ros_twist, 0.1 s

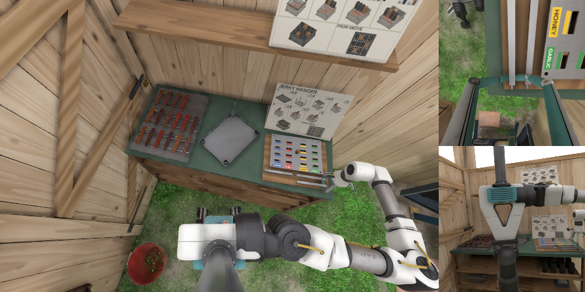R 264 -608 23, 0 0 -100, 76 -65 0, 96, tips 0 -12 200, 11 7 201, -119 69 177. Base. Camera 37 -14 1085, 42 0 -91, -1 -100 -1

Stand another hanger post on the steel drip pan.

twist: {linear: {x: 0.010, y: 0.028, z: 0.094}, angular: {x: 0.00, y: 0.00, z: 0.00}}
gripper: {position: 0.081}
thumb: {thumb_x: 0.000, thumb_y: 0.000, thumb_z: 0.000}
index: {index_x: 0.000, index_y: 0.000, index_z: 0.000}
middle: {middle_x: 0.000, middle_y: 0.000, middle_z: 0.000}
cmd_vel: {linear: {x: 0.000, y: 0.000}, angular: {z: 0.00}}
